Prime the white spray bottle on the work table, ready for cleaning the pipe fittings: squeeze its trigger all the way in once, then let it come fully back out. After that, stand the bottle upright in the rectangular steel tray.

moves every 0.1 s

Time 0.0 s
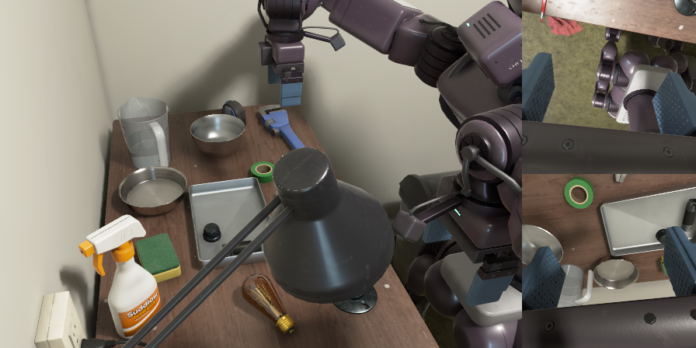C536 R513607463500600500520500402094e532576546 L562612349499600500479500598094e605592278

R500500500500500500466
R494501494497504496500
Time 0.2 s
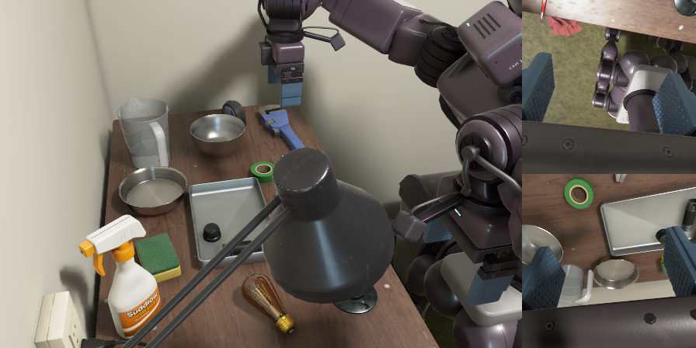C536 R513607463500600500520500402094e532576546 L562612349499600500479500598094e605592278

R485502484492509490500
R474504474488515485500
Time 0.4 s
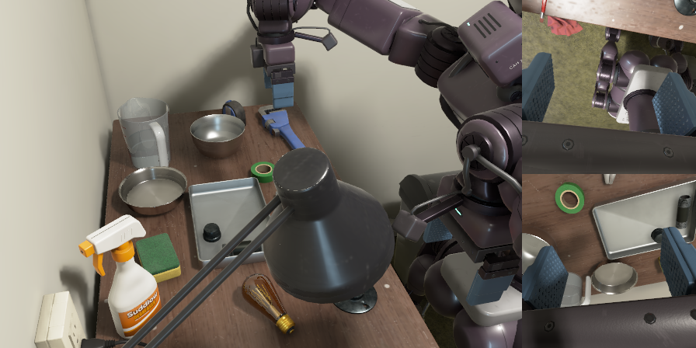C536 R510608460506600495514494401088e531577545 L563612349499600500479500598094e605592278

R468505468485519481500
R466504465484520479500
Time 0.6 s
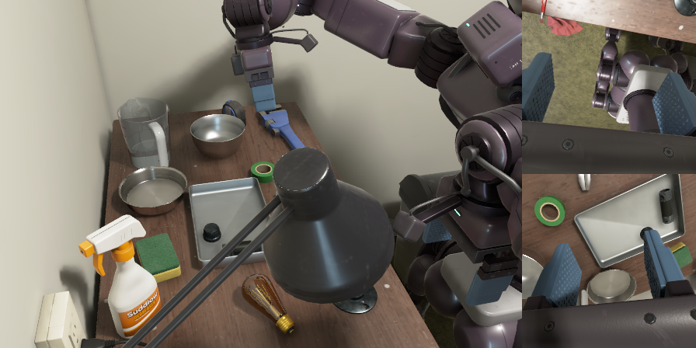C536 R504609454517597484500484401060e527579541 L562612349499600500479500598094e605592278

R465504464483521479500
R464503464483521479500e483515479
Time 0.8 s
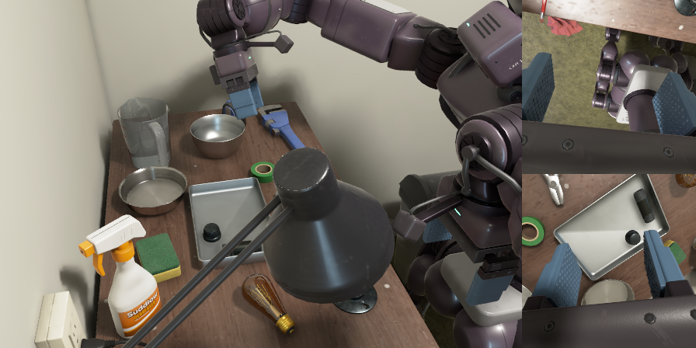C536 R495610445530589466478471407060e523583537 L562612349499600500479500598094e605592278

R463503464483521479500e484516479
R462503464483521479500e485519479
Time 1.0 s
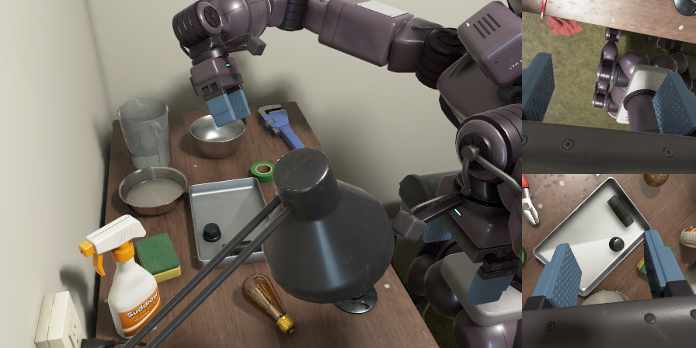C536 R487610438537579451461466415060e520586532 L562612349499600500479500598094e605592278

R462503464483522479500e485522478
R462502464483522479500e487524478
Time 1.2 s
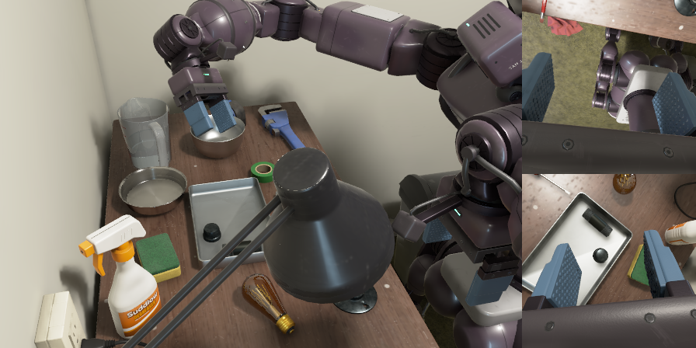C536 R480611431539567437443464426060e516590528 L562612349499600500479500598094e605592278

R461501464482521479500e488525477
R461501464482521479500e488532475
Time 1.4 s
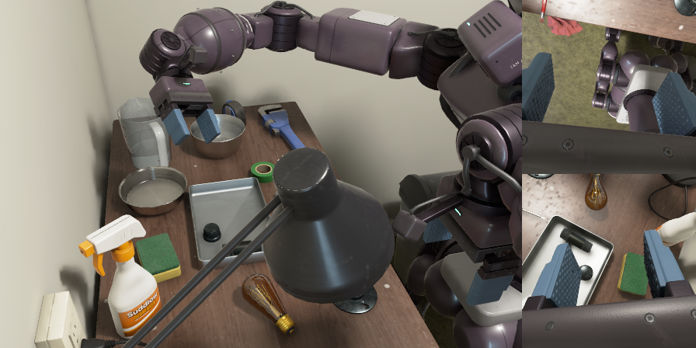C536 R472611424538553424428465440060e514595523 L563612349499600500479500598094e605592278

R460502465483521479500e489542473
R461504465483522479500e492550471
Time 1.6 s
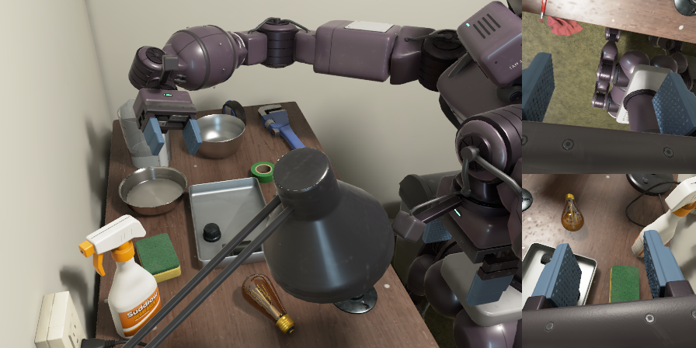C536 R464612417533538414416470455060e511603517 L562612349499600500479500598094e605592278

R464504465483522479500e496553469
R470508466483521479500e501555471
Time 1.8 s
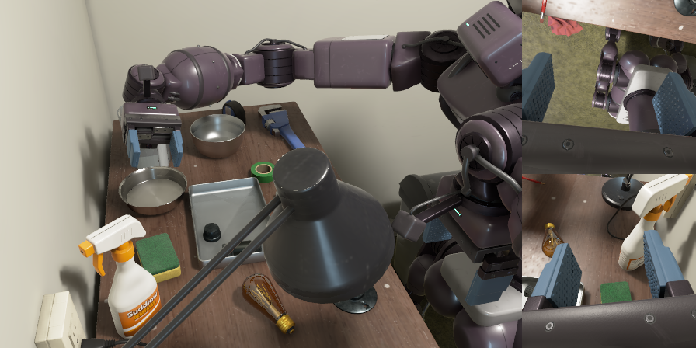C536 R457612410524523406406479471060e510613511 L562612349499600500479500598094e605592278

R477515466483521479500e505552475
R485519470485519482500e508545482
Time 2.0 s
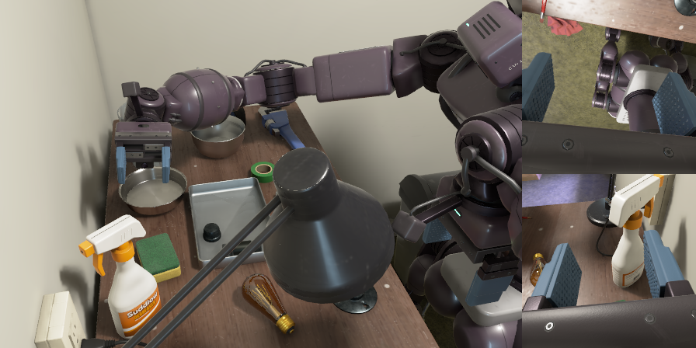C536 R453616405516513402402488483060e511624505 L562612349499600500479500598094e605592278

R493514478488514487500e509536487
R498507487492509492500e507525492
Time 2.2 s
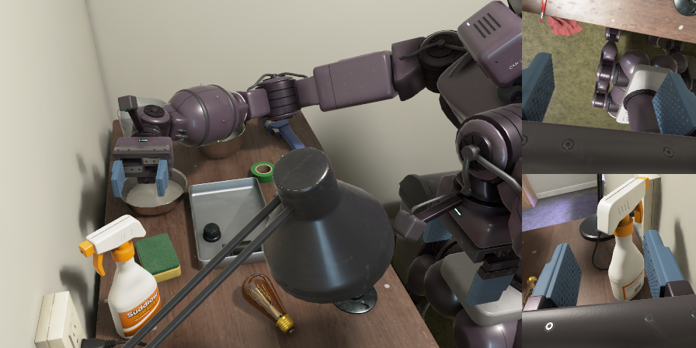C536 R451619399505501400400498495060e513631502 L563612349499600500479500598094e605592278

R499505494e504513496
Re501504499
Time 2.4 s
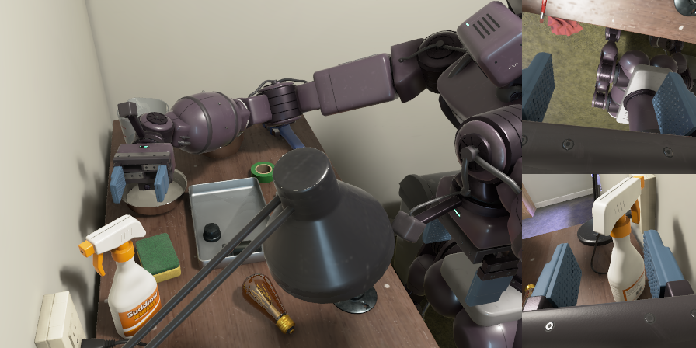C536 R451620398502500400400500498060e514634501 L562612349499600500479500598094e605592278

hold
hold
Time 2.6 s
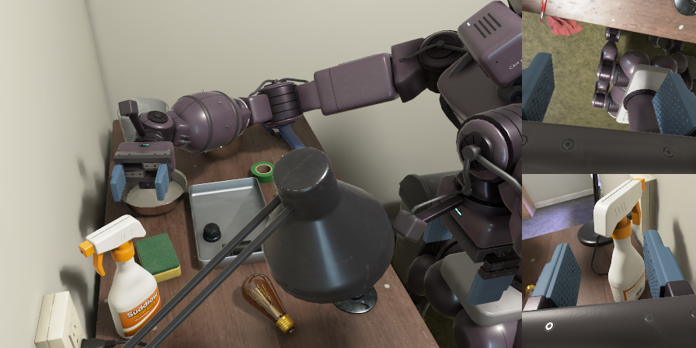C536 R451619398502500400400500498060e514634501 L563612349499600500479500598094e605592278

R498511492500499500500
R496521485
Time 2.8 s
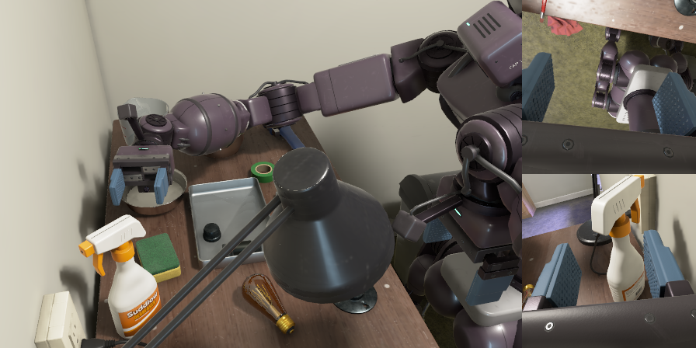C536 R451622396503500400400500497060e514635500 L562612349499600500479500598094e605592278

R495528476500498500500
R494527474500498500500 L500500500
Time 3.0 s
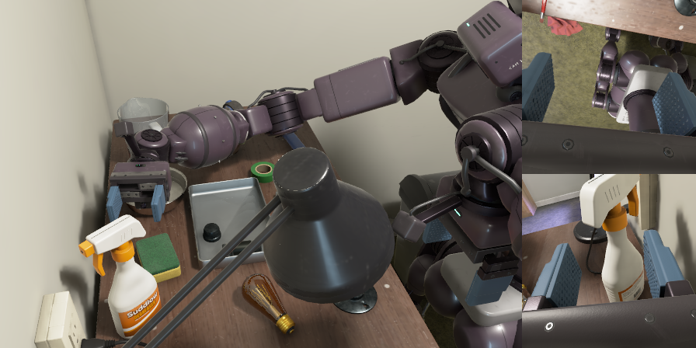C536 R449628392504500400400500496060e514637495 L562612349499600500479500598094e605592278

R497519470
R499510469
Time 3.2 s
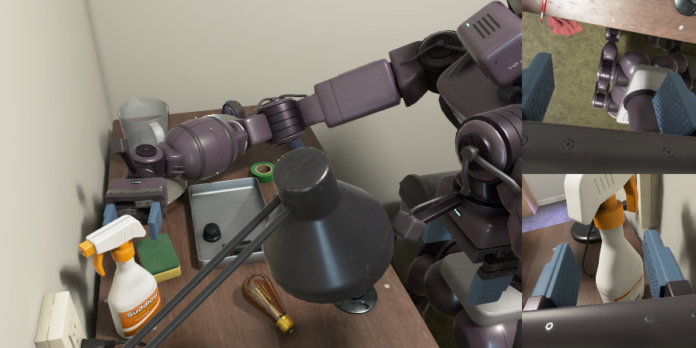C536 R449631387505500400400500495060e514638488 L562612349499600500479500598094e605592278

R501503468
R502501469
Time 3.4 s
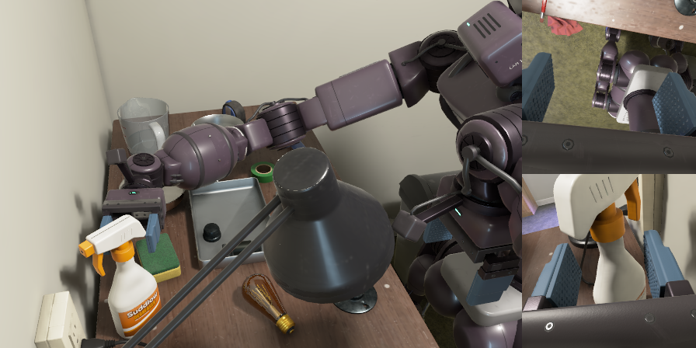C536 R449632379505500400400500495060e514638481 L562612349499600500479500598094e605592278

R502500473
R501500479
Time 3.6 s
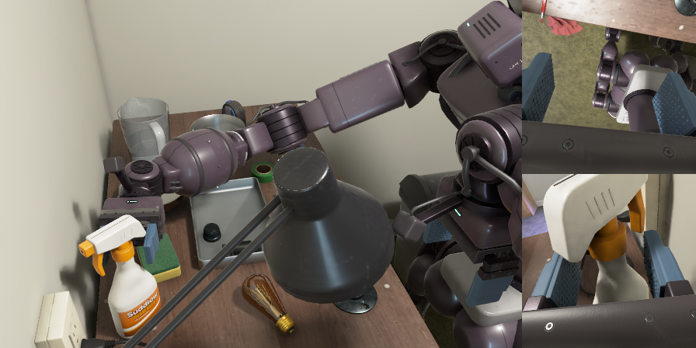C536 R449632374505500400400500495060e514637476 L562612349499600500479500598094e605592278

R500500488
hold
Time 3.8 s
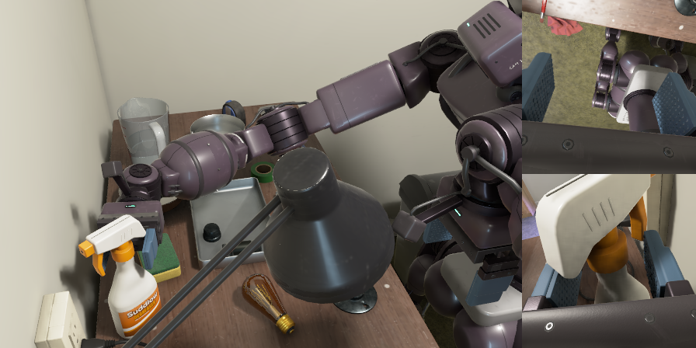C536 R449632372505500400400500495060e514636473 L562612349499600500479500598094e605592278

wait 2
R500500500500500500460
R500500500500500500460
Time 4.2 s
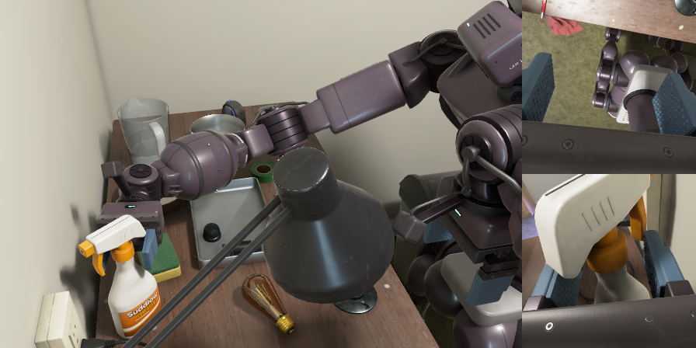C536 R449632372505500400400500495060e514636473 L562612349499600500479500598094e605592278

R500500500500500500460
R500500500500500500460
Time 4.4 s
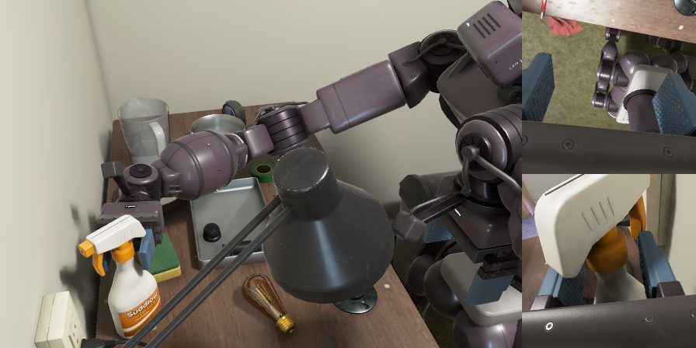C536 R449632372505500400400500495044e514636473 L562612349499600500479500598094e605592278

R500500500500500500460
R500500500500500500468
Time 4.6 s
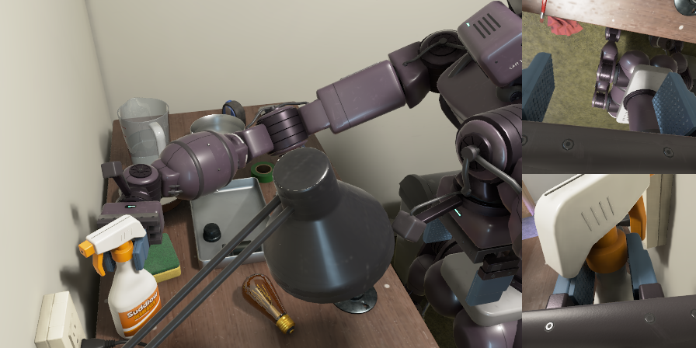C536 R449632372505500400400500495032e514636473 L562612349499600500479500598094e605592278

hold
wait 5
R501498501500505500500
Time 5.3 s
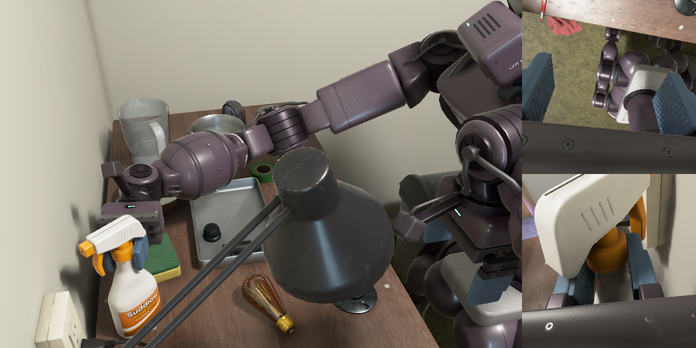C536 R449632372505500400400500495032e514636473 L562612349499600500479500598094e605592278

R502496501500511500500e500506522
R504496502500516500500
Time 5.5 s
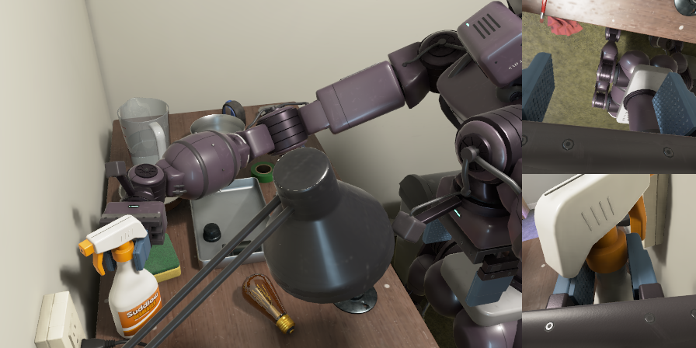C536 R449632372501500400400500499032e514638477 L562612349499600500479500598094e605592278

R505495502500518500500
R507498502500519499500
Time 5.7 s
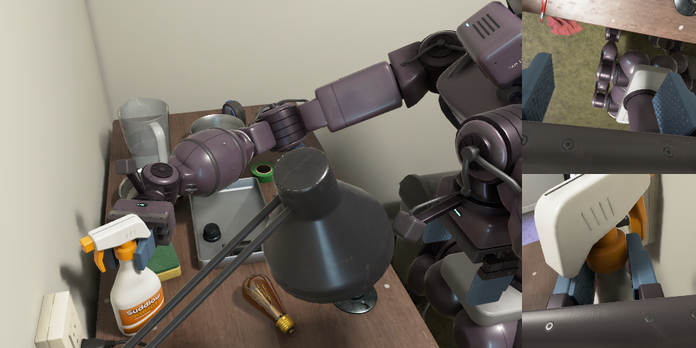C536 R450632372489500401401500511032e514639483 L562612349499600500479500598094e605592278

R506498502500519499500
R505501502500517500500
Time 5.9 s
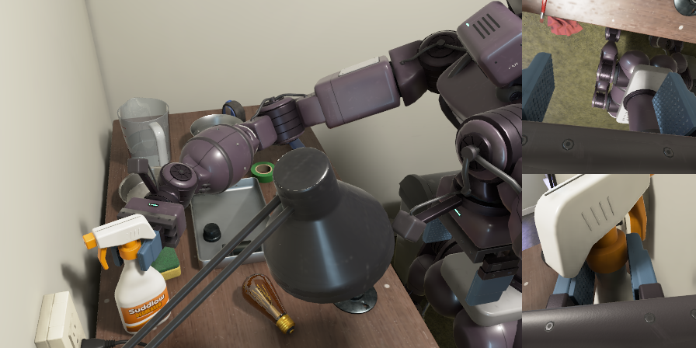C536 R451631372475501403403500525032e513636488 L562612349499600500479500598094e605592278

R504501502499514500500
R502503502500508500500
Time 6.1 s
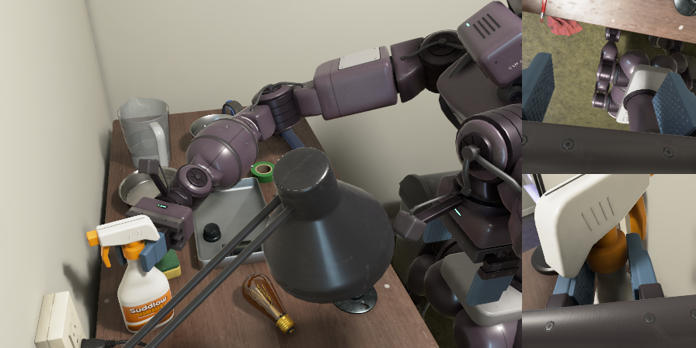C536 R452632373462500407407500538032e511630492 L562612349499600500479500598094e605592278

hold
hold
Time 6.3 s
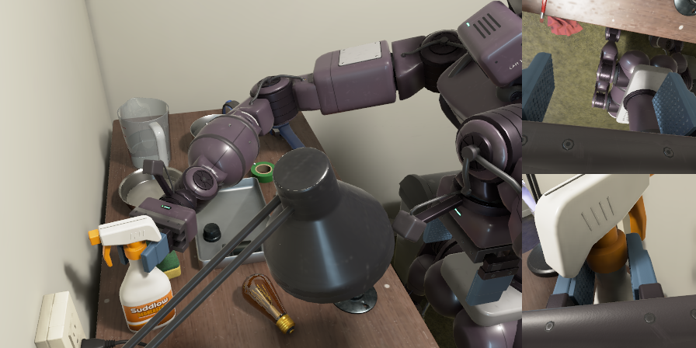C536 R453632373460500408408500540032e510627493 L562612349499600500479500598094e605592278

hold
R500502500
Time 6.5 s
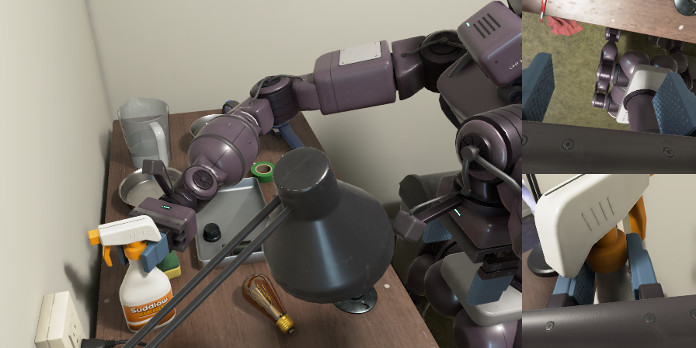C536 R453632373460500408408500540032e510627493 L562612349499600500479500598094e605592278

R500503500500500500540
R500503500500500500540
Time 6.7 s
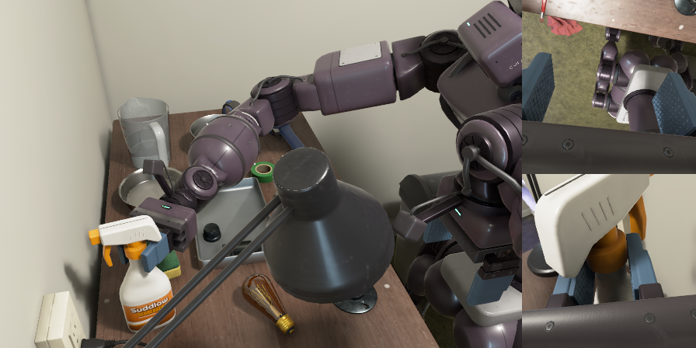C536 R453632373460500408408500540032e510628493 L563612349499600500479500598094e605592278

R500503500500500500540
R499503499500500500540
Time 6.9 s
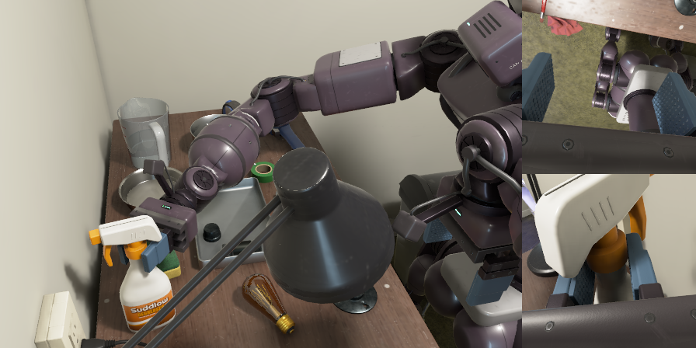C536 R453632373460500408408500540036e510628493 L563612349499600500479500598094e605592278

R499503499500500499540
R500500499500500499540
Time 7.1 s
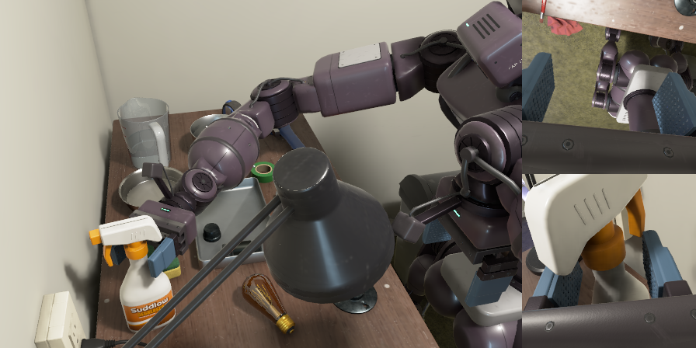C536 R452633373460500408408501540065e510629492 L562612349499600500479500598094e605592278

R501498501500500500528
hold
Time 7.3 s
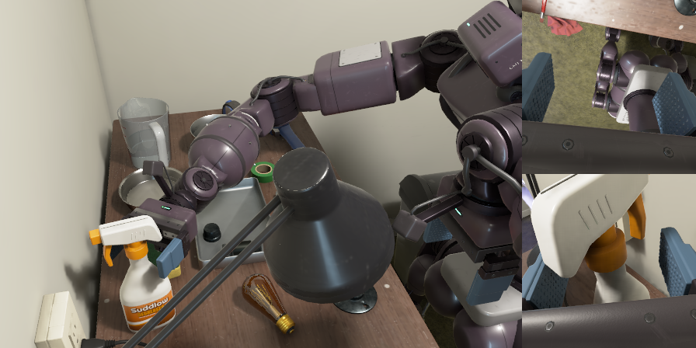C536 R453632373460500408408500540086e510628493 L563612349499600500479500598094e605592278

hold
hold
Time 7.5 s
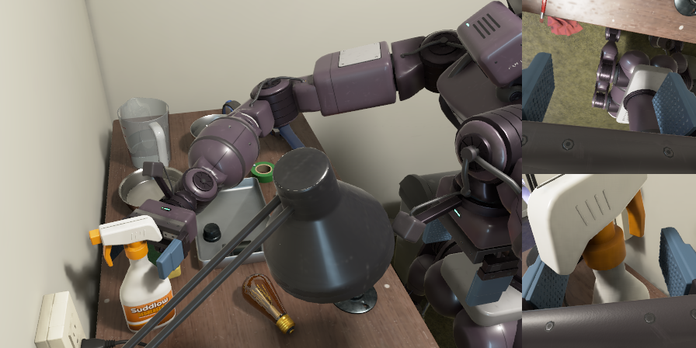C536 R452633373460500408408500540086e510628493 L562612349499600500479500598094e605592278

hold
hold
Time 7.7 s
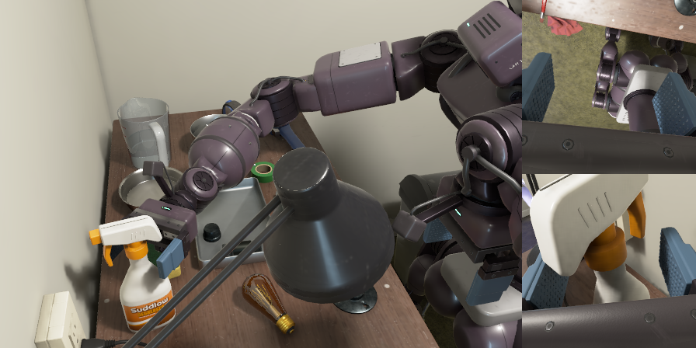C536 R453632373460500408408500540086e510628493 L562612349499600500479500598094e605592278

hold
R499499498500494500500
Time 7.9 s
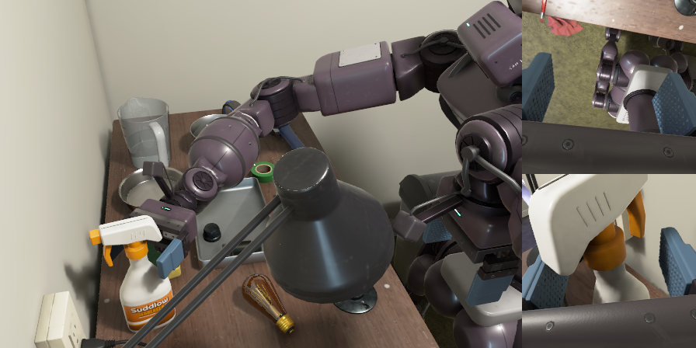C536 R453633373460500408408500540086e510628493 L562612349499600500479500598094e605592278

R497498498500488500500e512536486
R495501500500483500500
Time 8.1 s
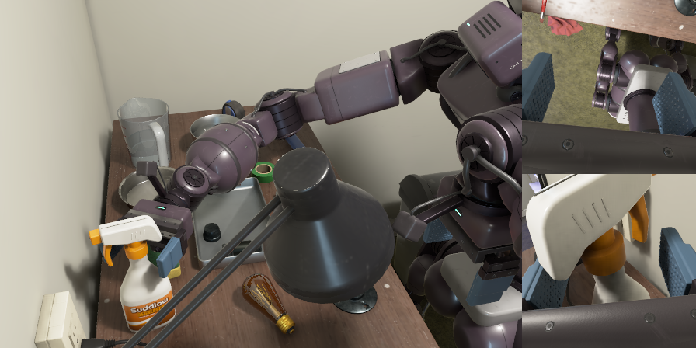C536 R452632373470501405405500530086e513635490 L562612349499600500479500598094e605592278

R495499501500481501500
R498499499500479501500
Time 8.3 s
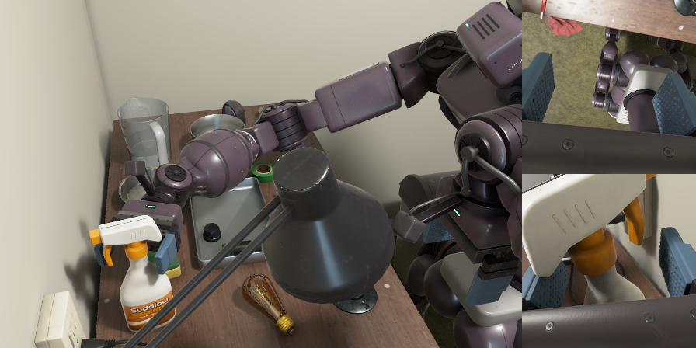C536 R451633373480501402402500520086e515641485 L562612349499600500479500598094e605592278

R499498497500479500500
R500500496500480500500
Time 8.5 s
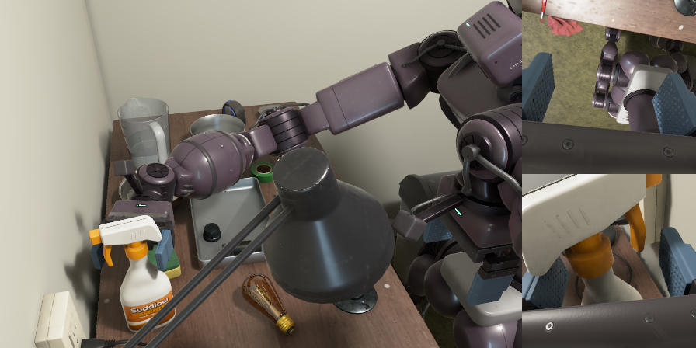C536 R451632372495500400400500505086e515640479 L562612349499600500479500598094e605592278

R500500497500482500500
R501499498500488500500
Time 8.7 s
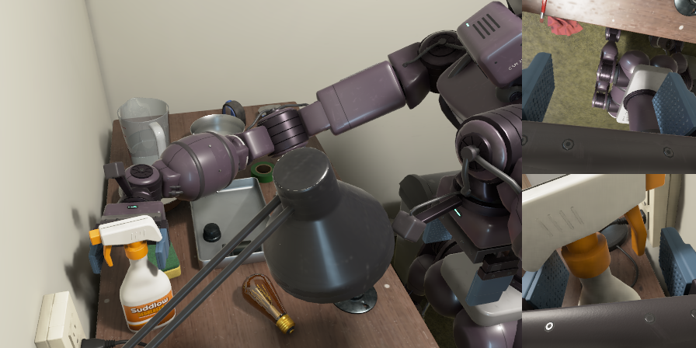C536 R451632372510500401401500490086e514637473 L562612349499600500479500598094e605592278

hold
R500500500500499500500
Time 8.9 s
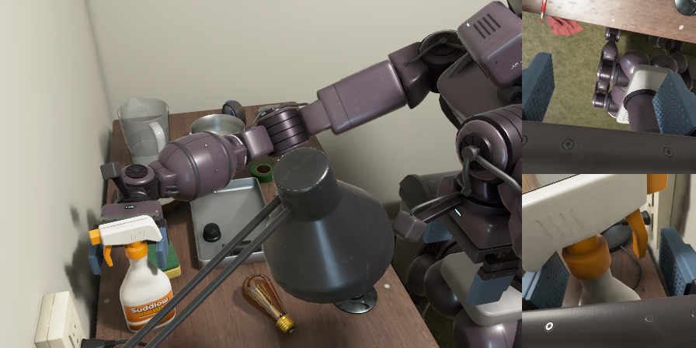C536 R451632372512500401401500488086e514635471 L562612349499600500479500598094e605592278

hold
hold
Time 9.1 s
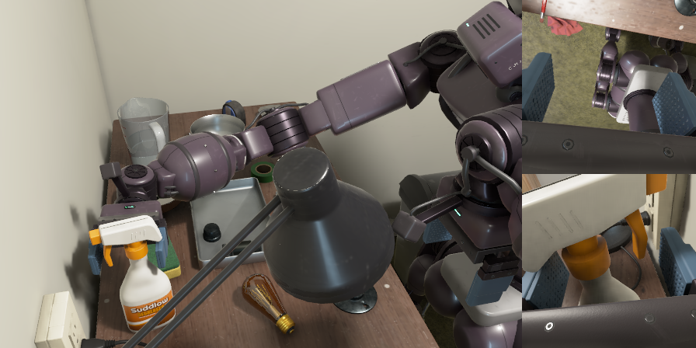C536 R451632371513500401401500487086e514635470 L562612349499600500479500598094e605592278

R500500500500500500460
R500500500500500500460
R500500500500500500460
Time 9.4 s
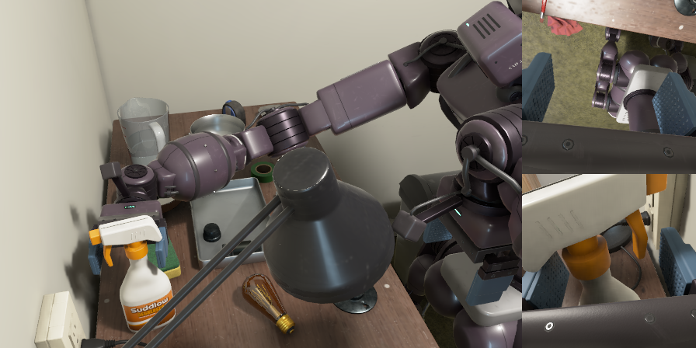C536 R451632372513500401401500487086e514635470 L562612349499600500479500598094e605592278

R500500500500500500460
R500500501500500500460
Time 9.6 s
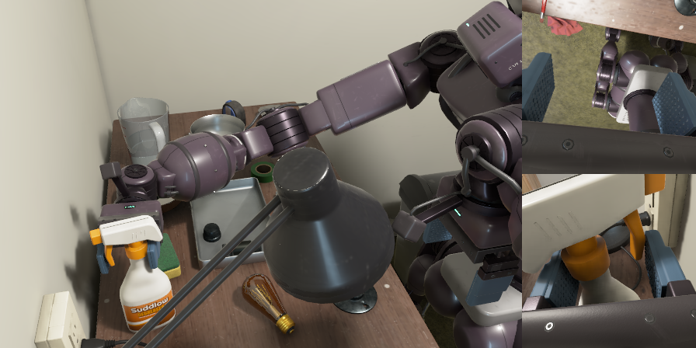C536 R451632371513500401401500487055e514635470 L562612349499600500479500598094e605592278

R500500500500500500490
R500500500500500500490
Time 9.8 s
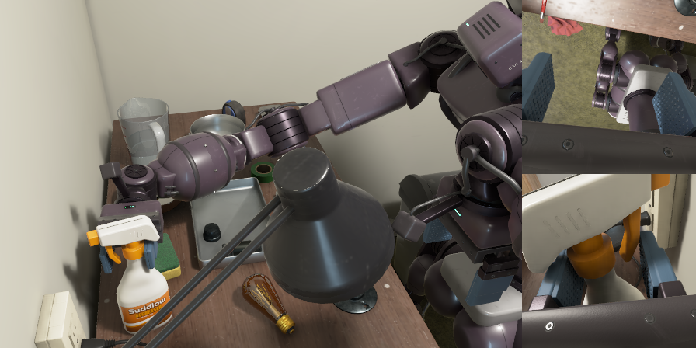C536 R451632372513500401401500487053e514635470 L562612349499600500479500598094e605592278

R500500500500500500490
R500500500500500500490
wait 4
R501500500500500501533
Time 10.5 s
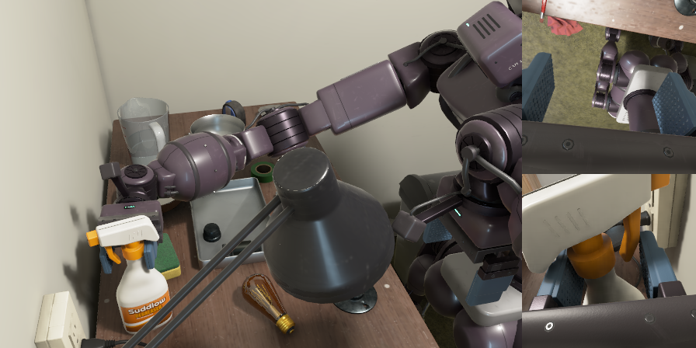C536 R451632371513500401401501487052e514635470 L562612349499600500479500598094e605592278

hold
hold
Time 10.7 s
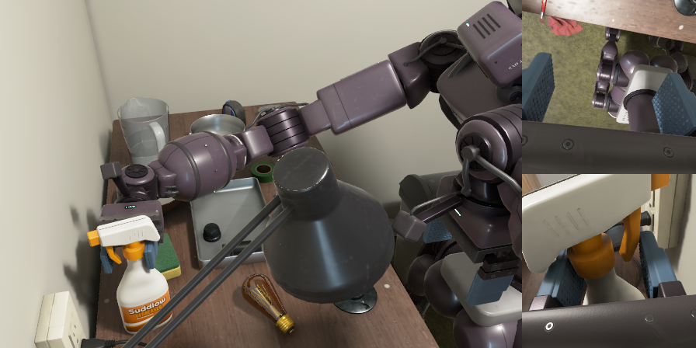C536 R451632371513500401401500487052e514635470 L562612349499600500479500598094e605592278

hold
hold
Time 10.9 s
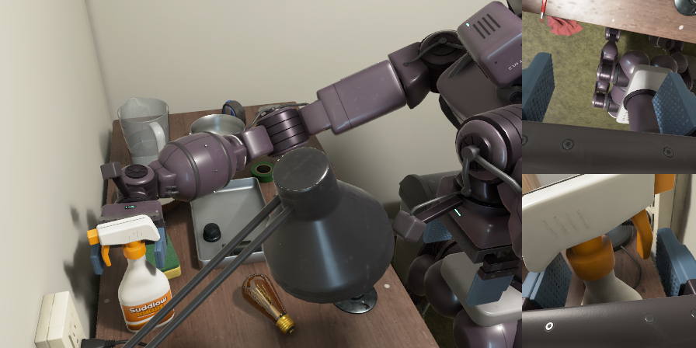C536 R451632371513500401401500487085e514635471 L562612349499600500479500598094e605592278

hold
hold
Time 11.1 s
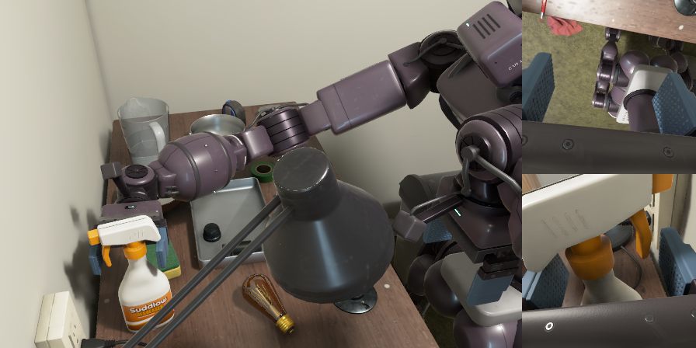C536 R451632371513500401401500487085e514635471 L562612349499600500479500598094e605592278

hold
hold
R499500505
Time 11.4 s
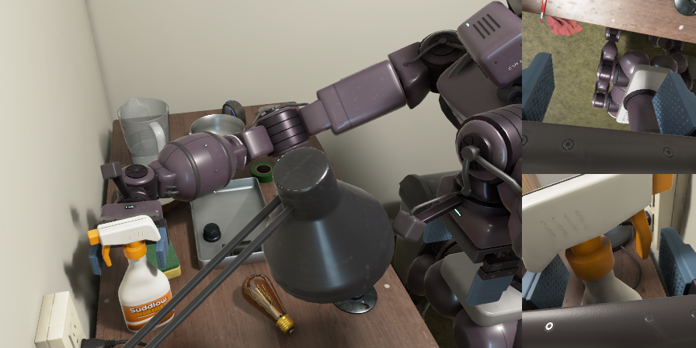C536 R451632372513500401401500487085e514635471 L562612349499600500479500598094e605592278

R498500510
R498500514
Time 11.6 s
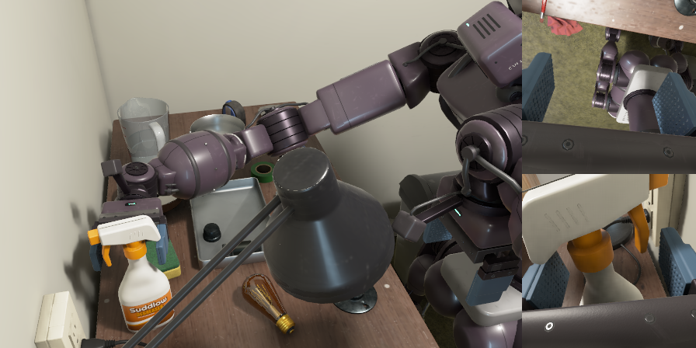C536 R451632374513500401401500487085e514636472 L562612349499600500479500598094e605592278

R499500513
R503501509
